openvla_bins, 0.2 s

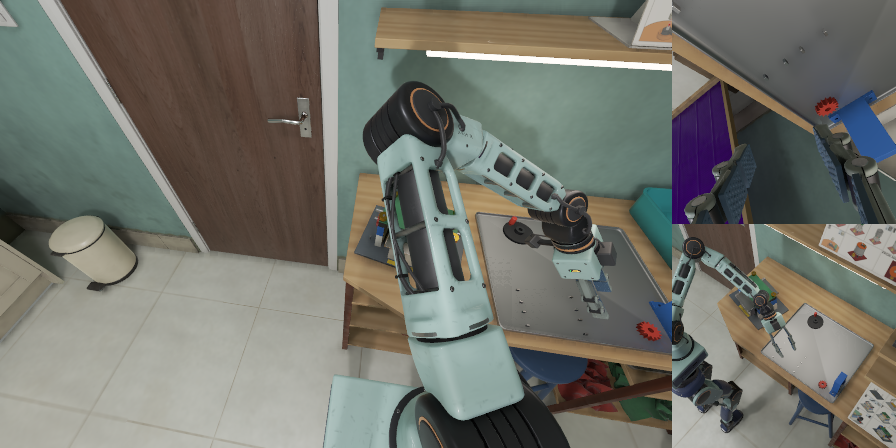R 579 161 618, 63 69 36, 53 -72 45, 58. Base. Camera 738, 0 -64 -77

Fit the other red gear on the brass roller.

167 143 125 124 128 131 107 128 128 128
